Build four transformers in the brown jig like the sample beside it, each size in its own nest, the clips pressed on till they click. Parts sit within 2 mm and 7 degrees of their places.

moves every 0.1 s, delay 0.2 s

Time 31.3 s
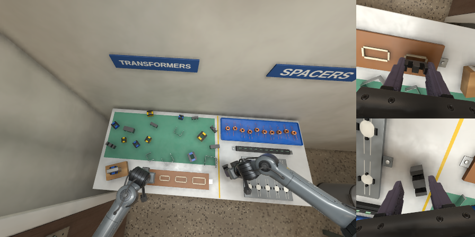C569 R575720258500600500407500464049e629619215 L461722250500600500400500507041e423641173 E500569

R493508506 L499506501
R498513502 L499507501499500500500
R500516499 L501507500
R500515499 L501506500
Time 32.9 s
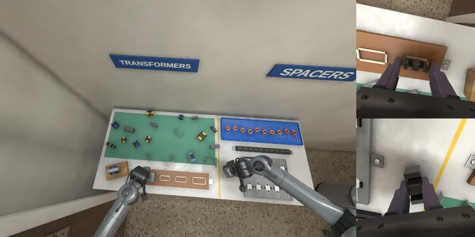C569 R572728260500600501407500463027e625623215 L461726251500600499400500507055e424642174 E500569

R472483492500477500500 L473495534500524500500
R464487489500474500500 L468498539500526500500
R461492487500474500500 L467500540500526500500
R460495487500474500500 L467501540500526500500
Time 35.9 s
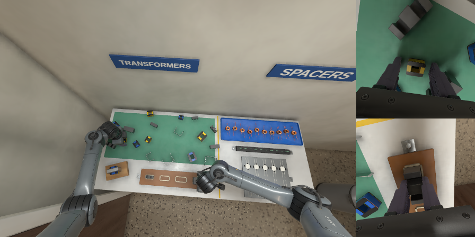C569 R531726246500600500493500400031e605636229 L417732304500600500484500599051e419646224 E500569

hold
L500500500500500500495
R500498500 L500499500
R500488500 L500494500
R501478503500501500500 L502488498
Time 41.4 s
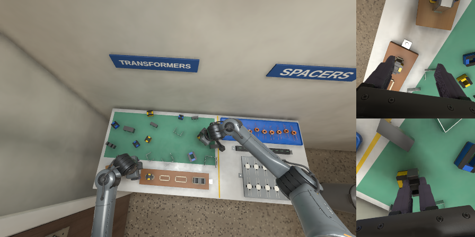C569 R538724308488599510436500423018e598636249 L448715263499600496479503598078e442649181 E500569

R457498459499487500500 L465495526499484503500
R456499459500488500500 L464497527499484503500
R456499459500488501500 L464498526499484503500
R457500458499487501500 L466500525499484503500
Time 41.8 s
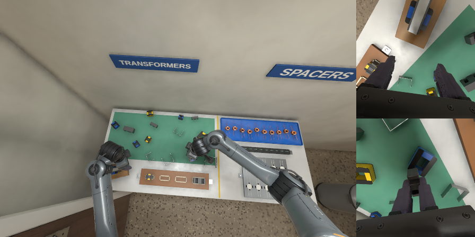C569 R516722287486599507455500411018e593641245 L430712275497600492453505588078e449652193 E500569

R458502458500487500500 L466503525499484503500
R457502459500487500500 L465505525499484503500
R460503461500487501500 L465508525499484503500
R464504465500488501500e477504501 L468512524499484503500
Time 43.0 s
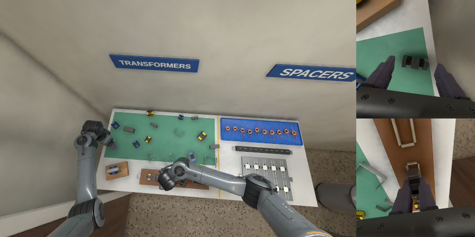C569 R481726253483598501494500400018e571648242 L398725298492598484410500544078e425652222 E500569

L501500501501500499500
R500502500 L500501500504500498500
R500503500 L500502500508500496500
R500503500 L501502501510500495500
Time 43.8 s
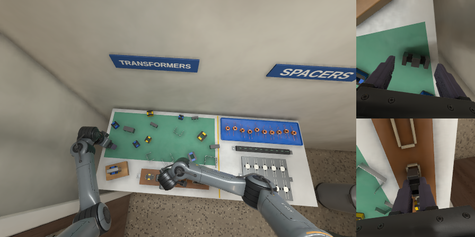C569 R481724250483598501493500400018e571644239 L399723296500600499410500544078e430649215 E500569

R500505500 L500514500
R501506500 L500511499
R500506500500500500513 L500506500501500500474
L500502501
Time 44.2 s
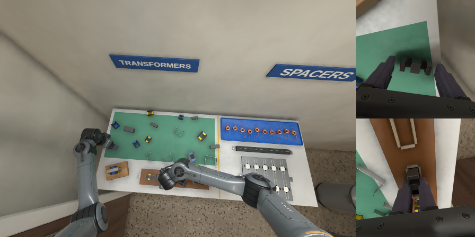C569 R481726250483598501493500400018e571644239 L399729296500600499410500544078e428649216 E500569

L500501500
hold
hold
hold
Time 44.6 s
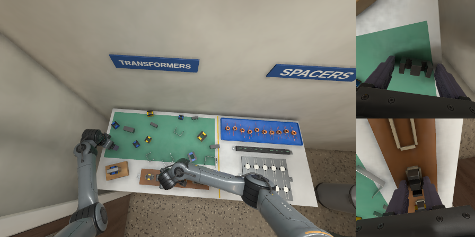C569 R481727250483598501493500400031e570644239 L399730296500600500410500544078e427649216 E500569

R501498500 L500499500
R500489500 L500494500
R500480502500501500500 L502487499500500500494
R499482514501507500500 L513480495500498500500
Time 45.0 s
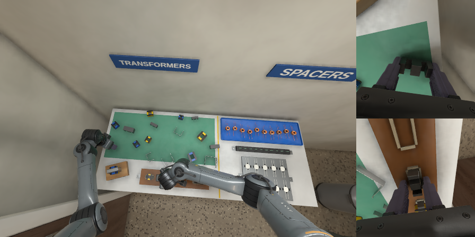C569 R481727250483598501493500400031e571644239 L399730296500600500410500544056e427649216 E500569

R498490528501513500523 L527476488500496500500
R499495539501517500500 L541479482500495500500
R499497545501520500500 L549485477499495500500
R500498546501521501500e493496510 L553489476499495500500
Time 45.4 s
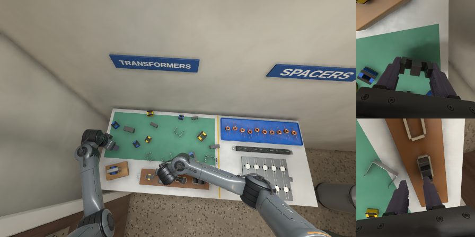C569 R481720258483598505479501402031e570644238 L407720292500600501408500540055e434650211 E500569

R501499546502522502500 L554492476500495499500
R503500547502522501500 L555494476500495499500
R504501545502521501500 L555496475500495500500
R505501546503522502500 L553497475500495500500
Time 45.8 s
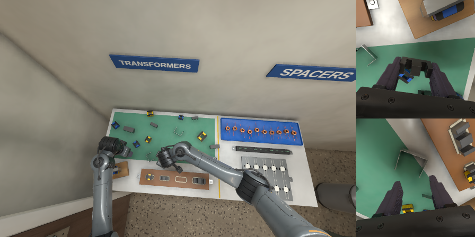C569 R481719279484598512448502414054e567643242 L431716282500600500406500533055e441649195 E500569

R508501545503522503500 L554498475500495499500
R510501544502522503500 L555499476500495499500
R511501544502522502500 L555500476500495500500
R512501544502523503500 L554501476500495500500
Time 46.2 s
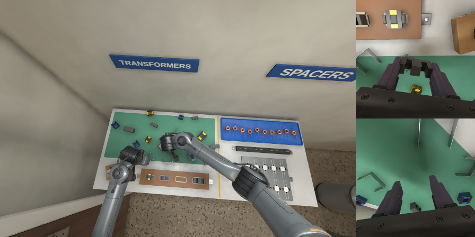C569 R484720299487597520423502436054e564641246 L456715270500600500403500525055e435647184 E500569

R515501543503523503500e495493512 L554502476500495499500
R518502541503523503500e495492513 L555503476500495499500
R519503540503523503500 L554505477500495500500
R520503539503524503500 L549507478499495500500
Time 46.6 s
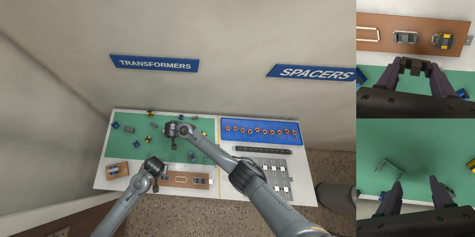C569 R490720318491596527406500467054e560638250 L480715259500600500401500517055e426647187 E500569

R521503536503524504500 L544509480499495499500
R522503532503523503500 L535511485500496499500
R521504528502522503500 L523512491500497500500
R517504522502518503500 L510507496500498500500
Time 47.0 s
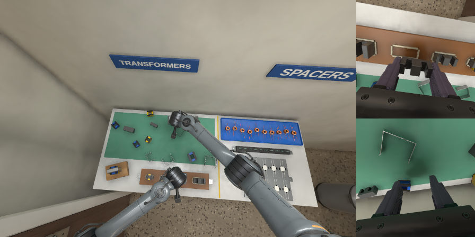C569 R499722335497594533400495504054e556635255 L501719249500600500400500510055e428649197 E500569

R513505514502512502500
R507503506501506500500 L500500500
R501501502
R499500500500500500500
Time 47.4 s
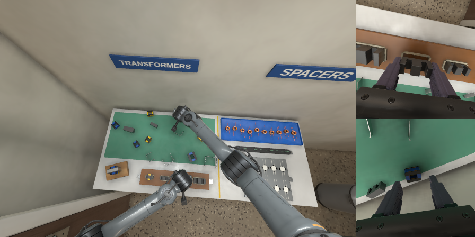C569 R507724343502594535404492527054e552632258 L506722247500600500400500507055e431649200 E500569

R500500500
R500501500 L500500500
R500505501 L500505500
R500509501 L499510501
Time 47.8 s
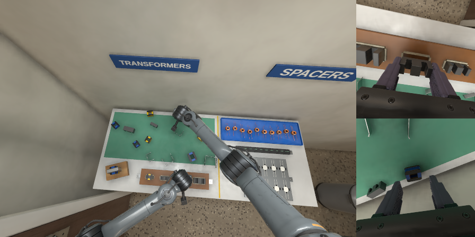C569 R507724344502594535404492528054e552632259 L506722248500600500400500507055e431649200 E500569

R500511500500501500500 L499510501
R500510500 L500507500
R500507500 L500506500
R501505500500500500474 L501505500501500500514
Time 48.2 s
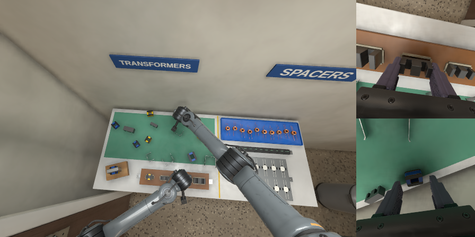C569 R506728344502594535405492529054e548630260 L505725248500600500400500507055e432650200 E500569

L500503500
hold
hold
hold
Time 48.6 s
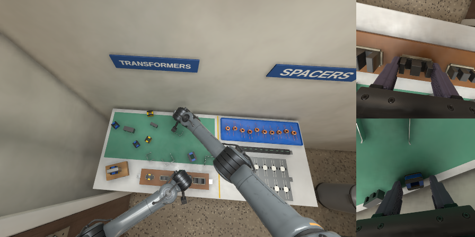C569 R506730344502594535405492529054e545629261 L506727248500600501400500507061e432650200 E500569

hold
hold
hold
R500499500500500500494 L500498500
R500494500 L500488500
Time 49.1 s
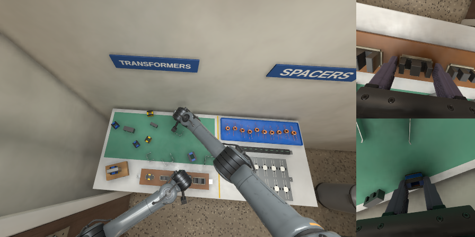C569 R507730344502594535405492529032e546629261 L505727248500600501400500507069e432650200 E500569

R500489500 L498478502500502500500
R500492499 L489480514500514500500
R500497500 L478489526500528500489
L469496536500536500500
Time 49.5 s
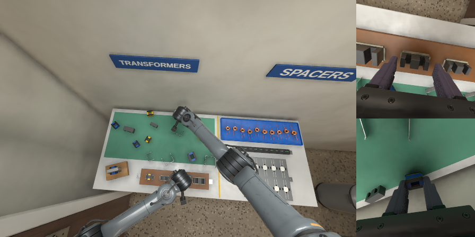C569 R506731347502594535404492528031e548634263 L505725252500600501401500511069e430653203 E500569

L464499541500538500500
L463501543500539501500
R498499497500498500500 L462503543500539501500
R491495485498490499500 L462504543500539500500
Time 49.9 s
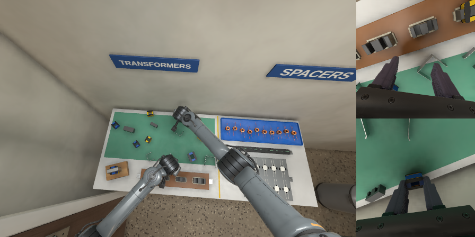C569 R507727344502594535405492529031e549631259 L490719265501600500421500562059e431649198 E500569

R484491469496481497500 L463504542500540500500
R479491456496476497500e524515483 L463504542500540501500
R476493451496474497500 L463505543500539501500
R475494449496473497500 L465505541500539500500
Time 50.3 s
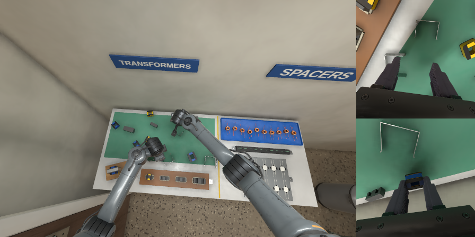C569 R503724337499595532401494514031e555635255 L476721282501600500464500593058e434650206 E500569

R473495448496473498500 L468506536500538500500
R473496448497473499500 L474506528500533500500
R474496448498472500500 L482505520500526500500
R474496448498472500500 L491504510500515500500
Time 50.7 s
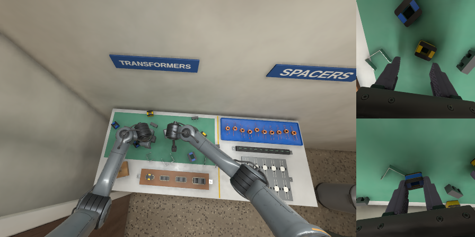C569 R492721314491596526404498474031e562640247 L460723300500600500524500597058e430648224 E500569

R474497447499472500500e502504493
R473497447499473501500e502502496
R474497448500473502500
R474497449501473502500
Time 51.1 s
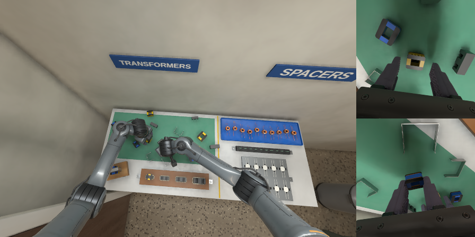C569 R479719288481597517427498432031e564643242 L455725305500600500547500588058e425645232 E500569

R474498449501473502500
R475498451502473503500
R478498456502474504500
R483500465502477504500
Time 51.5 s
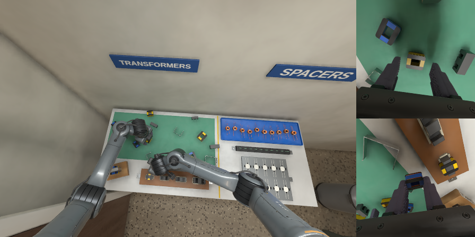C569 R467718265473596509461498408031e564643241 L455725305500600500547500588058e425645232 E500569

R487502476502482503500
R493501488502490502500
hold
hold
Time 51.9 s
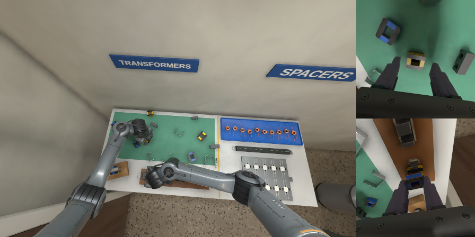C569 R460718251466594503492500400031e562643242 L455725305500600500547500588058e425645232 E500569

hold
R499502500495499500500 L500503500
R499503500491497500500 L500506500
R499504500494498500500 L500507500
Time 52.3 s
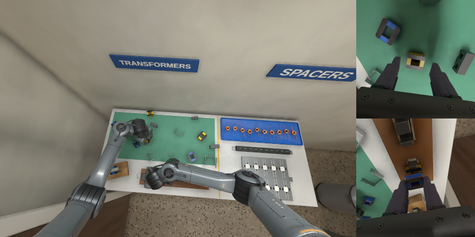C569 R460718251466594502493499400031e562643242 L455725305500600500547500588058e425645232 E500569

R499504500 L500507500
R501505499 L501509499
R500505500 L501511500
R500504501 L500509500
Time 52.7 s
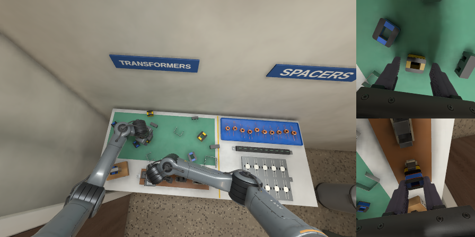C569 R460720251466594494495492400031e559643242 L455728305500600500547500588058e424645233 E500569

R500502500 L499505500
L499502500501500500500
hold
R500501500
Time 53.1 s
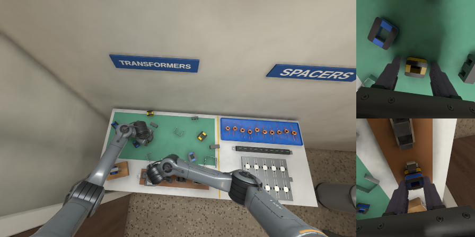C569 R460722251466594494495492400031e559643242 L455732305500600500547500588058e423644234 E500569

R500501500499500500514 L501500500500500500474
hold
hold
hold
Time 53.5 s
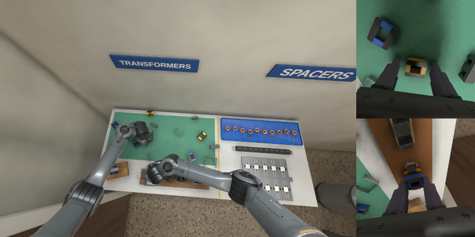C569 R460722251465594493495491400031e559643242 L455732305500600500547500588058e423644233 E500569

hold
hold
R500498500 L500499501
R500492500 L500494501500500500495
R503486502e504499504 L500488499
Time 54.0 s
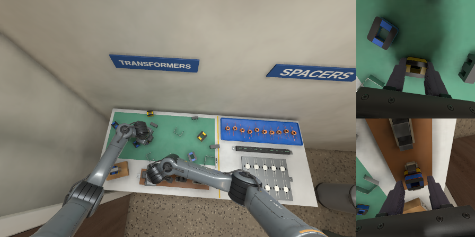C569 R460722251465594493495491400045e559643242 L455732305500600500547500588036e423644233 E500569

R514487511500504499500e512498505 L504486489500497500500
R527491521500508497527 L510487479500495500500
R537496527499509496500 L516489471499494500500
R542500531499510496500 L517491467499493500500
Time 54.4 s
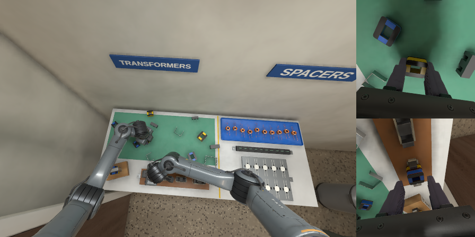C569 R462717253466594495493492401045e562642243 L456727303500600501545499589036e424645230 E500569

R544501534500510496500 L517492465500493500500
R543502533500510496500 L518494464500493500500
R543503533500511497500 L518495464500493500500
R544503534500511497500 L517495465500493500500
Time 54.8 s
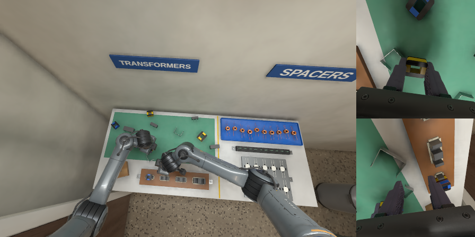C569 R478720268470595498480491402048e573645248 L462727294500600500536500593036e427653219 E500569

R544503533500510496500 L518495464500493500500
R543504533500510497500 L518496464499493500500
R543504534501511497500 L517496464499493500500
R544504533501511497500 L518497465500493500500
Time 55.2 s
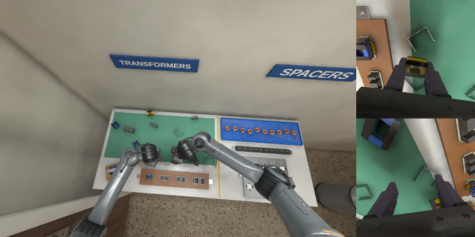C569 R497721283475597502464493407072e583642249 L470725278500600501526499597036e427653206 E500569

R543505533501510497500 L516498467500493500500
R543505533501510497500 L514499470500493499500
R540505531501511497500 L512500476500494499500
R537506528501511497500e510492507 L508502482500496500500
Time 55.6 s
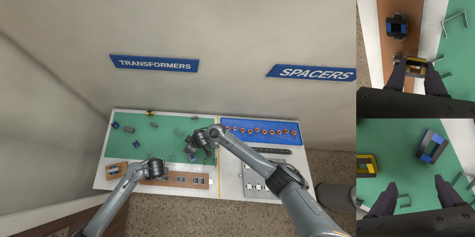C569 R519723300481598507447496415072e591639250 L478723261499600500514500599036e423651198 E500569

R529506523501509498500 L504501491500498500500
R521505517501507499500 L501500498500499500500
R510503507 L500500500
R503501501
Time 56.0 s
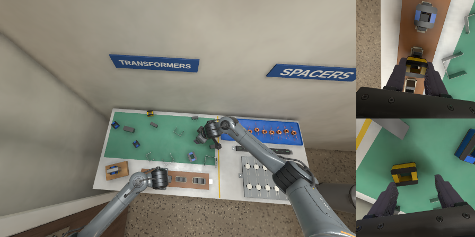C569 R535722309486598511434499425072e596631249 L482719249500600501508499600036e418646194 E500569

R500500500
hold
hold
R500502500 L501504500
R500504500 L501508500
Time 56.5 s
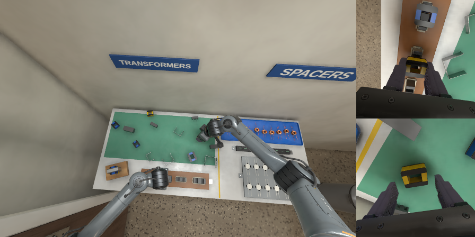C569 R538723311487598512432500427072e596631249 L483719249500600500507500600036e418646194 E500569

R500505500 L500508501
R499505500 L499506500
R500505500 L500506499
R500506500 L500507500
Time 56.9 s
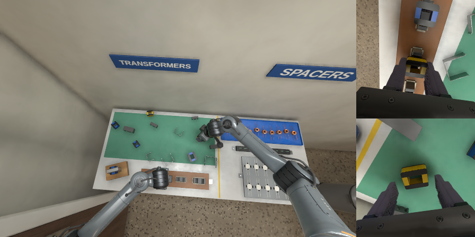C569 R538724311487598512432500427072e596631249 L483722250500600500507500600036e417646196 E500569

R500509500500501499500 L500507501
R500511500 L500506500
R500510500 L500506500
R500506500500500500474 L500505500500500500514
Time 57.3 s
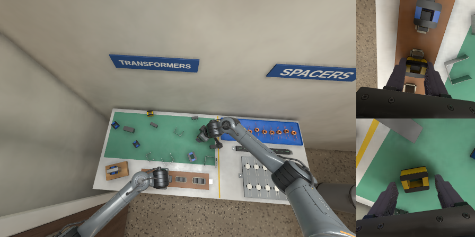C569 R538730314487598512432500427072e594636253 L483728253500600500507500600036e416650201 E500569

hold
L500501500
R500500500
hold
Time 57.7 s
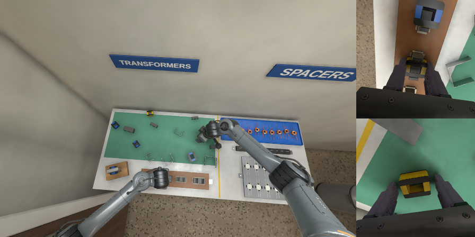C569 R538730311488599512431500427067e593632249 L483727249500600500507500600036e415646200 E500569

hold
R500499500 L500497500
R500494500500500500494 L500484500
R500488497500499500500 L499472501
